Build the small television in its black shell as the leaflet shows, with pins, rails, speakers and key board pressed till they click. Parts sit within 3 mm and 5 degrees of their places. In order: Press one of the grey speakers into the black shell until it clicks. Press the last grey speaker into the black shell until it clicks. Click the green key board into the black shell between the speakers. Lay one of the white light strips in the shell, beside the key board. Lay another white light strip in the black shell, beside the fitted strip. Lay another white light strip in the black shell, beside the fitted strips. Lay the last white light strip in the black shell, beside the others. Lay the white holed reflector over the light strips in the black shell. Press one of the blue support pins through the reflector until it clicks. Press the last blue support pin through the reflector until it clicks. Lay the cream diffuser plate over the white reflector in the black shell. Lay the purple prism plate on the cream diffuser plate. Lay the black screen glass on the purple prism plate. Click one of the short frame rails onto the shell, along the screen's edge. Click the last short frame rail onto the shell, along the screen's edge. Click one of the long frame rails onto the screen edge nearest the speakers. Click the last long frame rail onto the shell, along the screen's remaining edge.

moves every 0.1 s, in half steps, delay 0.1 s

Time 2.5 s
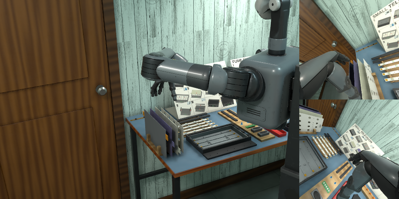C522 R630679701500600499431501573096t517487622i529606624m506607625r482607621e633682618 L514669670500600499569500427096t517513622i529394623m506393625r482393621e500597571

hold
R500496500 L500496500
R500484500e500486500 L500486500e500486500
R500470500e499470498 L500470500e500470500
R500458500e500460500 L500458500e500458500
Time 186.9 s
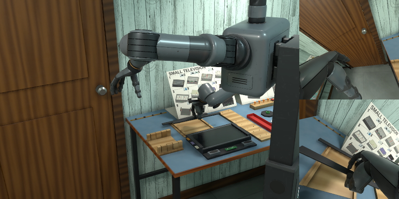C522 R560717701502600497482503598002t517534607i525563609m506544570r487540562e648634680 L471641617500600499580499440096t517513622i529394623m506393625r482393621e491563518

R550492407e546498476
R550494407496500498500t501510496i499491496m500500499e542500473
R552496406496500498500e539500471
R550500407496500498500t502511495i499490495m500500499r500500499e536500470
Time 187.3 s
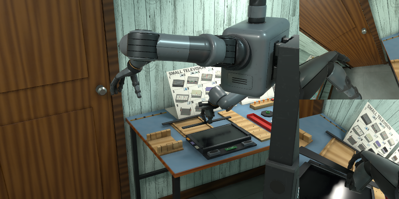C522 R572716681503600495482506598002t517535608i525563609m506544569r487541562e658634674 L471641617500600499580499440096t517513622i529394623m506393625r482393621e491563518

R548504408t502512494i499489494e532502468
R548508408497502499500e531504466
R548512411494502499500t502513493i499487493m500500499r500500499
R545516417
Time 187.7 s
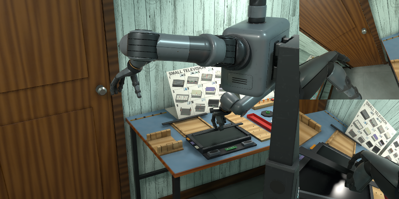C522 R581717664503600493483507598002t517535608i525563609m506544568r487541561e663634669 L471641617500600499580499440096t517513622i529394623m506393625r482393621e491563518

R535520435
R523522457t503515492i499486492m500500499
R512518478497500499500
Ri499485491r500500499
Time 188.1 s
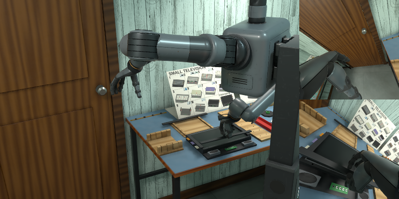C522 R588721651504600492483509598002t517535608i525563609m506544567r487541560e667636662 L471641617500600499580499440096t517513622i529394623m506393625r482393621e491563518

R502502499t503516491i499484491m500501499
hold
Rt503517490i499483490r500501499
R501506497504498500500
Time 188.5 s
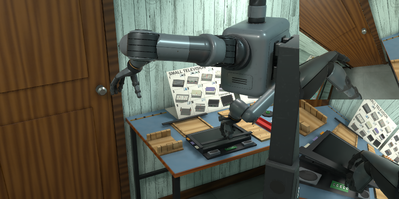C522 R588722651504600491483510598002t517535608i525563609m506545566r487542559e667636662 L471641617500600499580499440096t517513622i529394623m506393625r482393621e491563518

R503518493509498499500t503519489m500500499
R503522493508498502500i498482489e490510495
R502516496506498501500
R502512499t504520488i499481488m500500499r500500499
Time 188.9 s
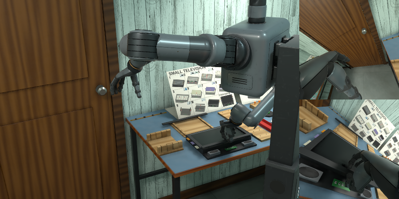C522 R589725650504600496482505598002t517535608i525563609m506545565r487542558e666637660 L471641617500600499580499440096t517513622i529394623m506393625r482393621e491563518

R501512502
R501512502t504521488i498480488
Rt504523487m500500499
Rt505524485
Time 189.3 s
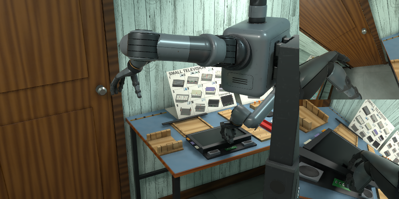C522 R589726650504600497482504598003t516534608i525561608m506545564r487542558e665638660 L471641617500600499580499440096t517513622i529394623m506393625r482393621e491563518

hold
hold
R501502502
R503498501
R502498503i498480487r500501499
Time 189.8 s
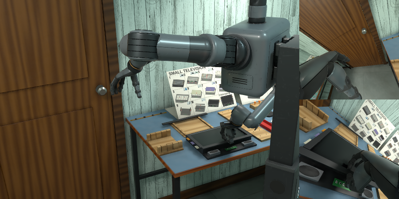C522 R589726650504600497481504598003t516534608i525562609m506545564r487542558e665638660 L471641617500600499580499440096t517513622i529394623m506393625r482393621e491563518

hold
R499500503
R500502500
R499502498
